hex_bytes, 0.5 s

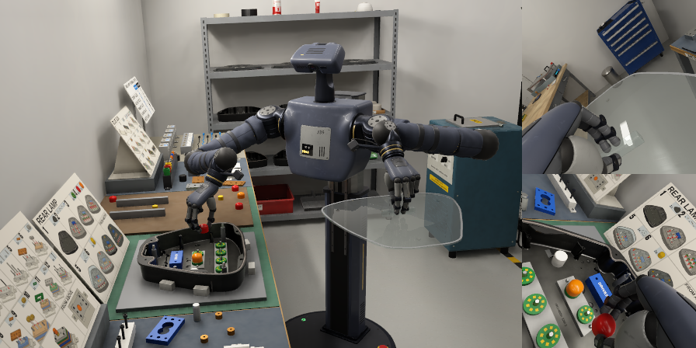R -205 620 1512, 0 100 0, -82 0 -57, 23, tips 15 27 124, 23 66 125, 6 66 125, -10 42 56, -22 42 51. L 342 501 1294, 3 98 -18, -15 19 97, 7, tips 15 -36 124, 24 -58 126, 6 -58 126, -10 -43 56, -22 -42 51. Base. Camera 734, -1 29 96, 100 4 0

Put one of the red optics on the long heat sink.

D3891B866800800800E8C7F27F78018008008008008008008068137F8800800800800800800800800800FFF800800800800800800800800800800800800800800800800800800
